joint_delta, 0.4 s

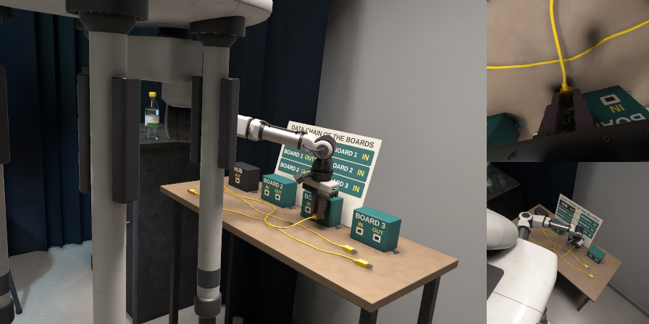R joints -29 84 100 109 -75 -84 -60, 684 -196 46, 10 3 -99, 37 93 6, 16. Torso joints 662. Camera -561 -591 499, 85 47 -23, 49 -87 7

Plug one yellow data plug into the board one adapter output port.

R508499498482501503510484
